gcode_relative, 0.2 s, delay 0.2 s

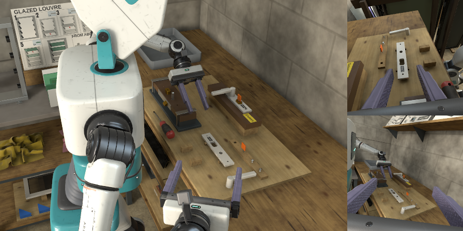R 266 -304 311, 42 90 -7, 91 -42 5, 128. L 388 244 123, 15 -80 -57, -98 -19 0, 54. Base. Camera 48 -974 933, 16 81 -56, 98 -20 0

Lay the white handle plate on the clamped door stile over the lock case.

T2 G91 G1 X10.1 Y-29.0 Z-17.6
